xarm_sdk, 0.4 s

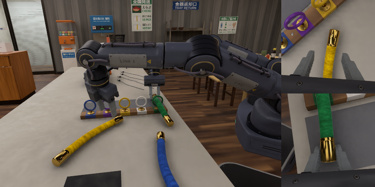R 563 148 19, -29 49 -82, 87 50 0, 27. L 595 476 74, 9 -31 -95, -99 9 -13, 54. Camera 184 909 341, 49 -80 -33, -86 -52 -2
right.set_servo_cartesian([563.1, 148.5, 18.7, -179.7, -35.0, 119.9])
right.set_gripper_position(208)
left.set_servo_cartesian([595.0, 476.4, 74.0, -172.3, -17.3, -97.8])
left.set_gripper_position(418)

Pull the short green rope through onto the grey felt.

right.set_servo_cartesian([563.3, 148.0, 19.0, -179.7, -35.0, 119.9])
right.set_gripper_position(3)
left.set_servo_cartesian([597.9, 480.1, 74.1, -172.2, -16.9, -98.2])
